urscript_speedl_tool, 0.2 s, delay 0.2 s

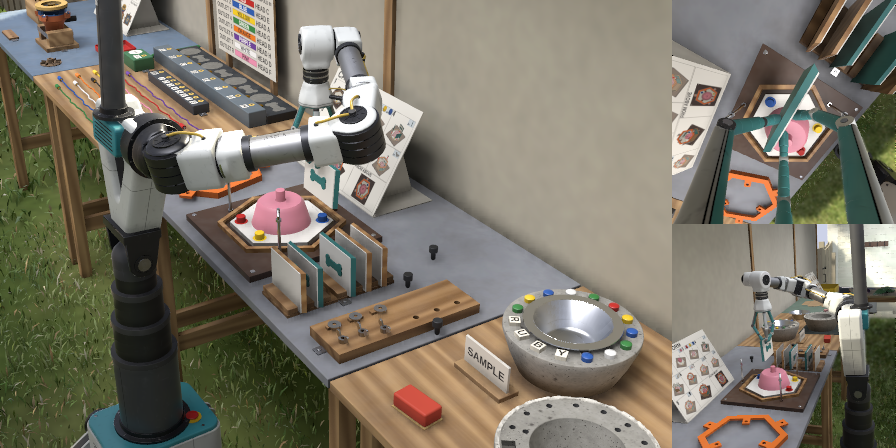R -51 928 2068, 0 100 -1, -85 -1 -52, 21, tips 0 -11 200, 18 9 199, -17 9 199. Base. Camera 1138, 0 47 88, 100 1 0

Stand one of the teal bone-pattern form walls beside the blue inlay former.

speedl(in_tool([-0.156, -0.098, 0.114, 0.00, 0.00, 0.00]), a=5)
rq_move(246)
set_thumb([0.000, 0.000, 0.000])
set_index([0.000, 0.000, 0.000])
set_middle([0.000, 0.000, 0.000])
set_base([0.000, 0.000, 0.00])
